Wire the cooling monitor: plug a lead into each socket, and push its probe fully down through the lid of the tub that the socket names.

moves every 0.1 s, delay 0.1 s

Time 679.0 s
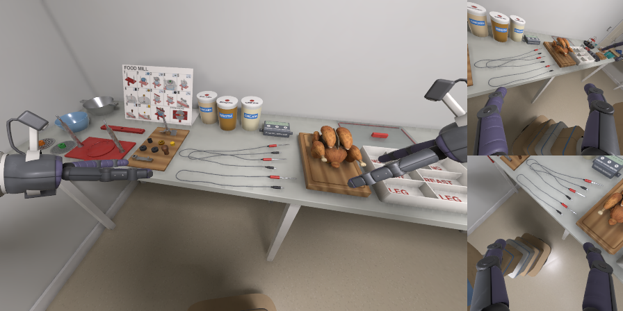C545 R568562301458585532580518557126t500426646i500574647e638514242 L451565304570548553571459443126t500575646i500426647e360539231 E494543

R500499499 L500499499
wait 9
R500496498 L500496499
R500490498e499488497 L500490498e500497502
R500483499e498478496 L500483498e500491503
R500476499e497472495 L500476499e500486504
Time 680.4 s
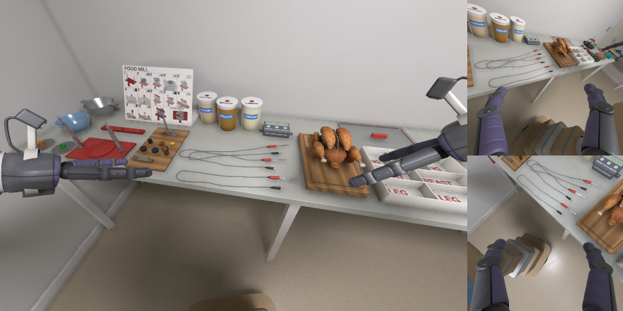C545 R568562302458585532580518557126t500426646i500574647e638513241 L451565304570548553571459443126t500575646i500426647e360541232 E494543

R500473499e497472495 L500473499e501485505
R501476499e498475496 L500476499e501485504
R501479499e499477498 L501479499e501485503
R500479498e499477499 L501479499e501485503
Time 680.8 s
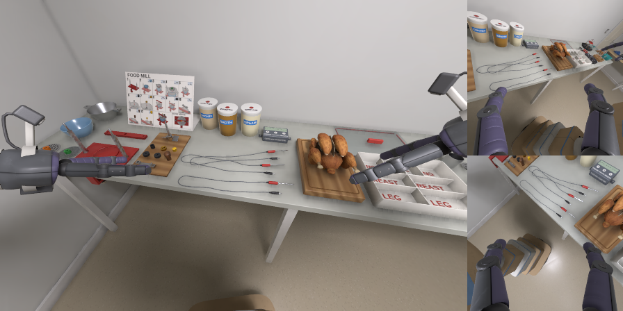C545 R568561302458585532580518557126t500426646i500574647e637510239 L451564305570548553571459443126t500575646i500426647e361543234 E494543

R500479498e499477499 L500478499e501484502
R500478499e499476498 L500477499e501484503
R500478499e499476498 L500478499e501486504
R500482499e500479500 L500483498e501488502
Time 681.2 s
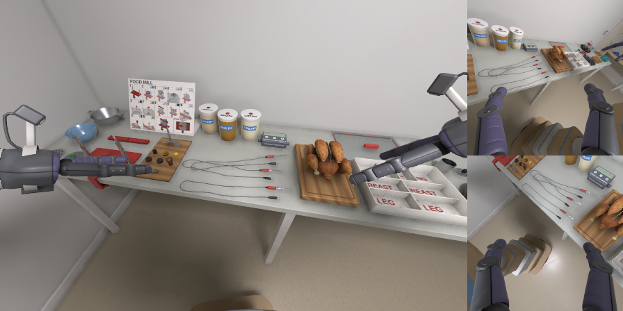C545 R568561302458585532580518557126t500426646i500574647e637511239 L451563305570548553571459443126t500575646i500426647e361545235 E494543

R500489499e501485501 L500490498e501493501
Re501494501 L500496499e501499502
hold
hold
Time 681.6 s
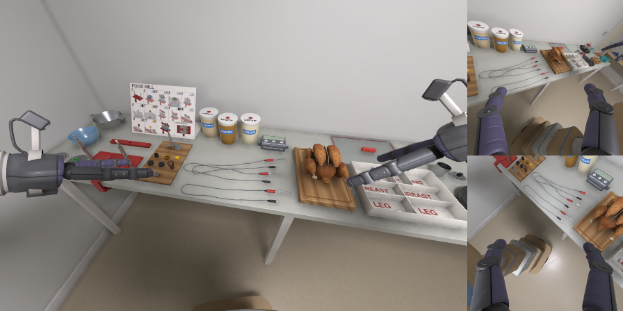C545 R568563302458585532580518557126t500426646i500574647e637510239 L451566305570548553571459443126t500575646i500426647e361548235 E494543

hold
hold
B500500498
B501500492
B503500484
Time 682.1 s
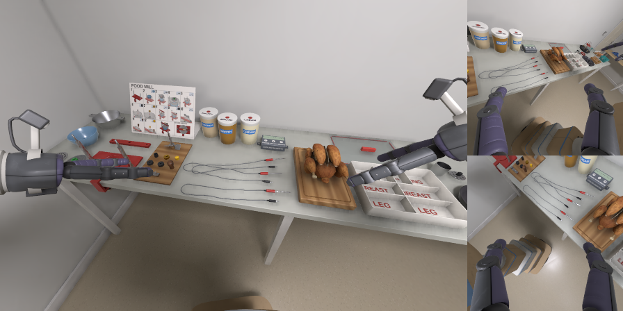C545 R568562302458585532580518557126t500426646i500574647e637510239 L451565305570548553571459443126t500575646i500426647e361548236 E494543

B504499476
B505499468
B506499461
R501499498 B507499453
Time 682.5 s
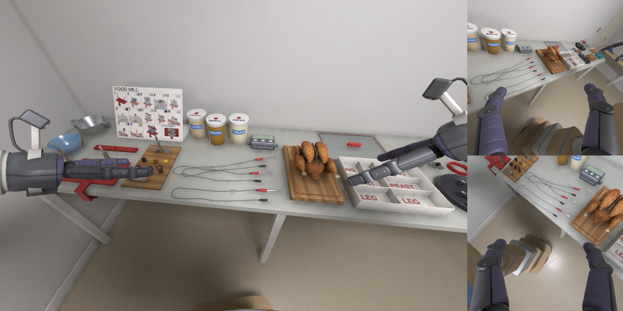C545 R568562302458585532580518557126t500426646i500574647e636510241 L451565305570548553571459443126t500575646i500426647e361548233 E494543

B508499445
B509499441
B510498435
B510498430
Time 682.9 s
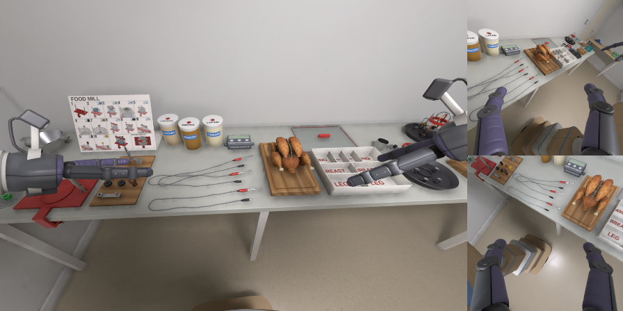C545 R568562302458585532580518557126t500426646i500574647e636510242 L451565305570548553571459443126t500575646i500426647e361548232 E494543

B511498426
B512498422
B512498420
B512498417
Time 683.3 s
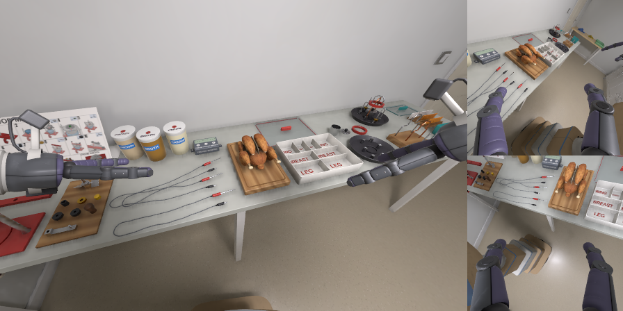C545 R568562302458585532580518557126t500426646i500574647e636510242 L451565305570548553571459443126t500575646i500426647e361548231 E494543

B513497415
B513497417
B513498415
B512498419
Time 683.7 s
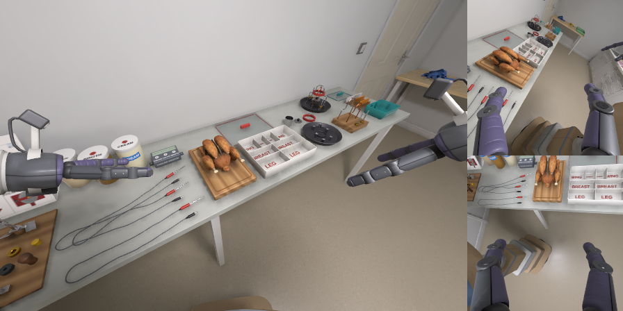C545 R568562302458585532580518557126t500426646i500574647e636510242 L451565305570548553571459443126t500575646i500426647e361548230 E494543

B512498421
B512498422
B511498426
B510498432
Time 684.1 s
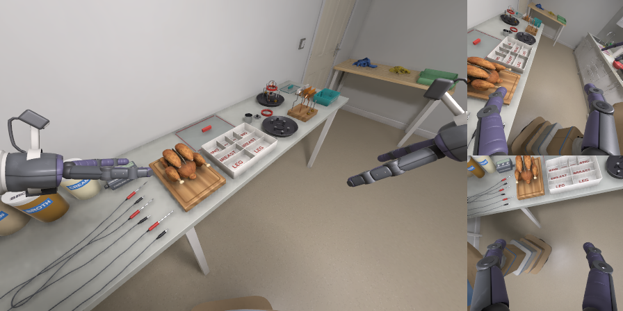C545 R568562302458585532580518557126t500426646i500574647e637510239 L451565305570548553571459443126t500575646i500426647e361548235 E494543

B509498437
B509498441
B508499449
B507499455
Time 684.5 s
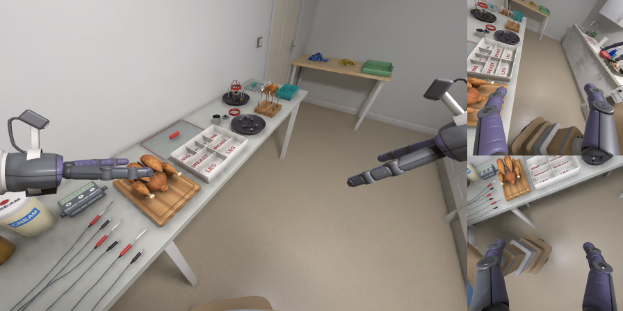C545 R568562302458585532580518557126t500426646i500574647e637510239 L451565305570548553571459443126t500575646i500426647e361548235 E494543

B506499463
B505499469
B503500477
B502500486
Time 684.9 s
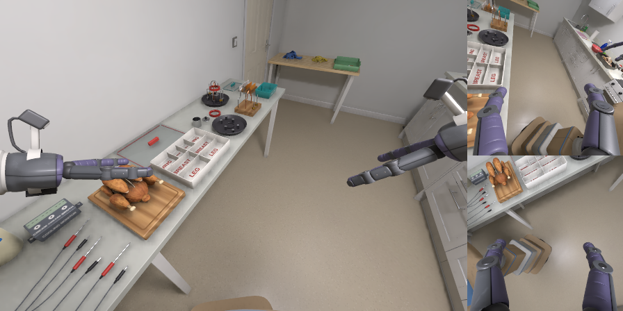C545 R568562302458585532580518557126t500426646i500574647e637510238 L451565305570548553571459443126t500575646i500426647e361547235 E494543

B501500494
hold
hold
E501500
E513500
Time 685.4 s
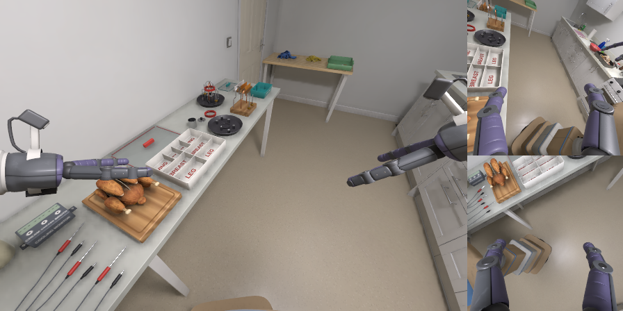C545 R568562302458585532580518557126t500426646i500574647e637510239 L451565305570548553571459443126t500575646i500426647e361547235 E494543

E538501
E570502
E603502
E628502
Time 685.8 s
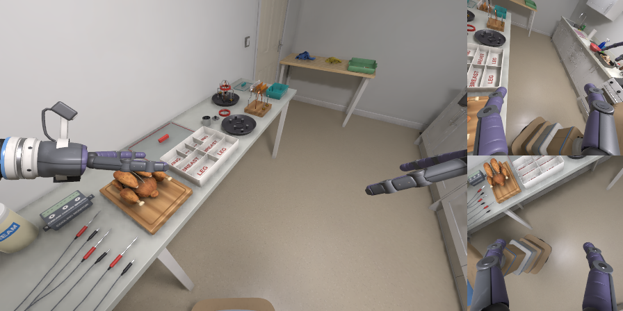C545 R577562293462585537587518546126t500426646i500574647e637510221 L462565311576548543563459434126t500575646i500426647e363547254 E501543

E645503
E653503
E649503
E632503
